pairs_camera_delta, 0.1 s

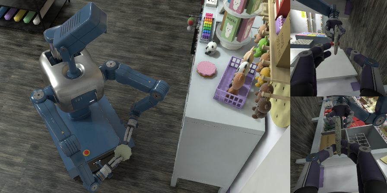R -156 387 1890, 70 -57 43, 8 -54 -84, 6, tips 0 -11 144, 12 12 146, -12 12 146. L -117 288 1954, -26 87 -42, -3 43 90, 38, tips 0 28 145, 12 -27 147, -12 -27 146. Camera 2216, 1 -60 -80

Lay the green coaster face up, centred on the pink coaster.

R: position x=+0 y=-11 z=-14 rotation rx=+0.0 ry=+0.0 rz=+0.0 grip=-6 thumb thumb_x=+0 thumb_y=+7 thumb_z=-2 index index_x=+0 index_y=-8 index_z=-3 middle middle_x=+0 middle_y=-8 middle_z=-4 | L: position x=+0 y=-11 z=-16 grip=-1 thumb thumb_x=+0 thumb_y=+0 thumb_z=+0 index index_x=+0 index_y=+0 index_z=+0 middle middle_x=+0 middle_y=+0 middle_z=+0
